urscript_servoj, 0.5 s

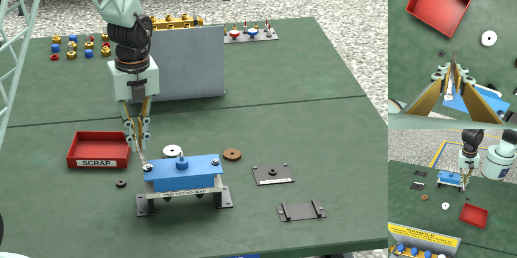R joints 71 32 121 2 28 -48, 240 -593 153, 1 3 -100, -43 -90 -3, 12. Torso joints 156. Base. Camera -879 233 1137, 60 -56 -57, -70 -72 -3
servoj([1.2420, 0.5616, 2.1100, 0.0426, 0.4939, -0.8385])
rq_move(238)
set_torso([0.156])
set_base([0.000, 0.000, 0.0000])

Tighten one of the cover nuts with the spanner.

servoj([1.2827, 0.5742, 2.0776, -0.0081, 0.4872, -0.4855])
rq_move(255)
set_base([0.000, 0.000, -0.0002])
